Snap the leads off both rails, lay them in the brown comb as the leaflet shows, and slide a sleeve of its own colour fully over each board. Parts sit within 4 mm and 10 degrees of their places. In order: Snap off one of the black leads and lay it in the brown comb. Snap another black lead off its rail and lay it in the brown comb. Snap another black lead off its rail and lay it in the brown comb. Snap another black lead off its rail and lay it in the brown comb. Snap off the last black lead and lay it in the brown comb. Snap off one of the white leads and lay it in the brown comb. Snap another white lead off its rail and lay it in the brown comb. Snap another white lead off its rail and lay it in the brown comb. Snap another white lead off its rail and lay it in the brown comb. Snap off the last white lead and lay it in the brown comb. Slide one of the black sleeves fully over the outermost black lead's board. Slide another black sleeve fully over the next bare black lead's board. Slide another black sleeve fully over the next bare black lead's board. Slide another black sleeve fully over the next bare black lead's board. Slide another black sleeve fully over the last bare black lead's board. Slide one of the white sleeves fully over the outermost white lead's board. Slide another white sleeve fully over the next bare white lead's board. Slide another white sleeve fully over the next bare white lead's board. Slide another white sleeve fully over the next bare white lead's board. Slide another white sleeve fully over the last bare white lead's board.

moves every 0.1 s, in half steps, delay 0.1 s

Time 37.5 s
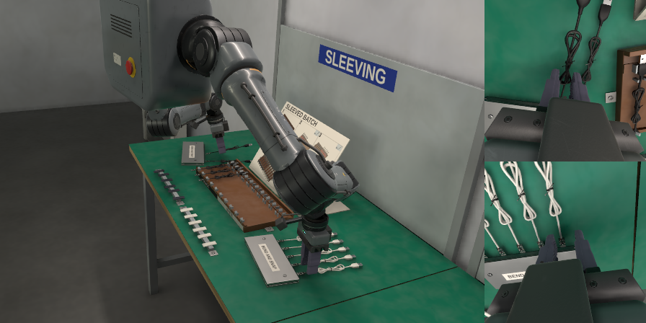C524 R556695517500600500529500404031e537597451 L489692706522598503511500401020e444634623

L501478442497486510500
L500478420496480512500
L501486404496480514500
L502496400496482512500
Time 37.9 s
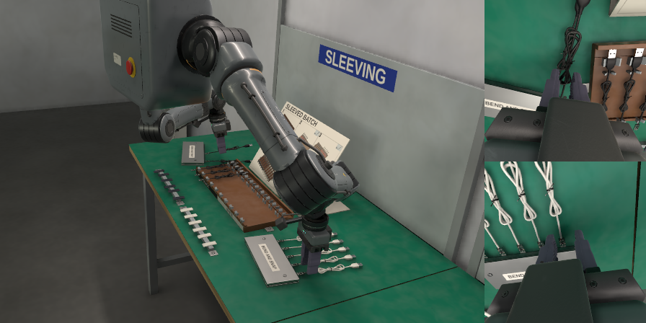C524 R557695517500600500529500404031e537597451 L490688689512599503524500403020e437636611

L502500400496482512500
L504498399496482512500
L502498400496482512500
L501500398495482510500
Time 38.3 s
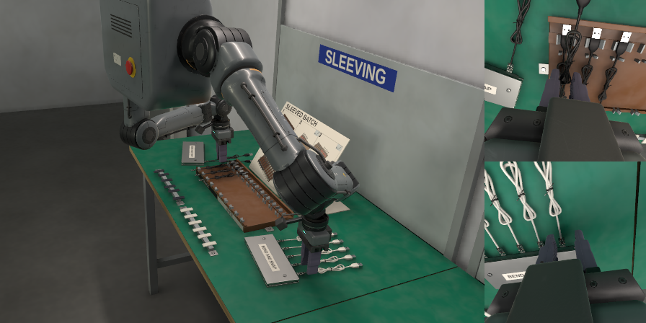C524 R556695517500600500529500404031e537597451 L491687667503600501538500407020e424636604

L504502399
L504502401499498503500
L504504408
L503510423
